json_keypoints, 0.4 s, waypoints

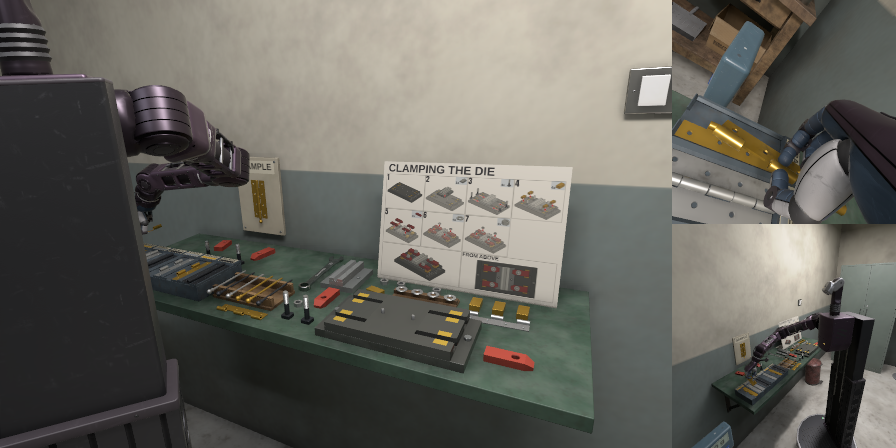R 592 -50 108, 1 6 -100, 91 42 3, 0, tips 15 29 90, 16 46 91, 6 38 53, -9 36 47, -18 35 43. Base. Camera -702 -182 469, 90 -33 -29, -36 -93 -5
{"arm": {"points": [591.2, -57.8, 227.4, 582.7, -54.4, 107.4, 600.9, -46.0, 108.0], "thumb": [14.5, 28.9, 90.3], "index": [15.7, 45.6, 91.2], "middle": [5.6, 37.5, 53.1], "ring": [-8.9, 36.0, 46.9], "little": [-18.4, 35.0, 42.8]}, "base": [0.0, 0.0, 0.000]}

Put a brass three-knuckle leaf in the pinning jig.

{"arm": {"points": [616.9, -4.1, 202.7, 608.5, 3.6, 82.9, 624.1, 16.0, 84.2], "thumb": [14.7, 33.1, 88.9], "index": [16.8, 40.8, 87.8], "middle": [5.6, 37.1, 53.4], "ring": [-9.1, 36.2, 46.6], "little": [-17.9, 34.2, 43.4]}, "base": [-0.1, -0.1, 0.000]}
